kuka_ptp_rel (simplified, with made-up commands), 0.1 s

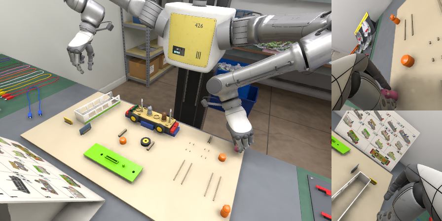R joints 113 101 -112 132 -109 54 -119, 470 -324 185, 0 0 -100, 100 0 0, 14, tips 15 30 134, 16 72 135, 7 47 80, -11 43 71. L joints 96 65 -119 135 -127 92 -55, 416 349 35, -16 31 -94, -82 -57 -5, 7, tips 16 -33 135, 17 -66 136, 7 -47 80, -11 -44 71. Torso joints 650. Base. Camera 943 293 505, -73 -35 -59, -47 88 6

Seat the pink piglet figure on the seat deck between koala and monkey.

R: GRIP(13.7)
L: GRIP(0.0)
L: SET_thumb({thumb_x 0.0, thumb_y -2.8, thumb_z -1.2})
L: SET_index({index_x 0.5, index_y 1.8, index_z -1.0})
L: SET_middle({middle_x 0.0, middle_y 0.0, middle_z -1.0})
L: SET_ring({ring_x 0.0, ring_y 0.0, ring_z -1.0})
